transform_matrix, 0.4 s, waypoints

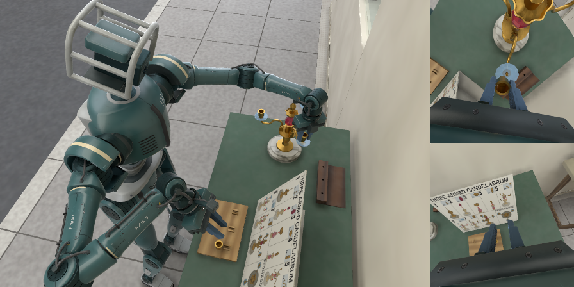R 441 -219 373, 59 9 -80, 14 -99 -2, 25. L 564 335 236, -4 4 -100, 77 64 0, 27. Base. Camera 615 -630 1254, -27 60 -76, 92 39 -2
right matrix: 0.795 0.138 0.590 0.441 0.101 -0.990 0.094 -0.219 0.597 -0.015 -0.802 0.373; gripper: 0.025
left matrix: -0.638 0.769 -0.038 0.564 0.768 0.639 0.039 0.335 0.054 -0.005 -0.999 0.236; gripper: 0.027
base: 0.000 0.000 0.000

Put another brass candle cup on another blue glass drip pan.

right matrix: 0.796 0.138 0.590 0.441 0.101 -0.990 0.094 -0.219 0.597 -0.015 -0.802 0.373
left matrix: -0.639 0.769 -0.020 0.566 0.768 0.639 0.032 0.345 0.037 0.005 -0.999 0.227; gripper: 0.018
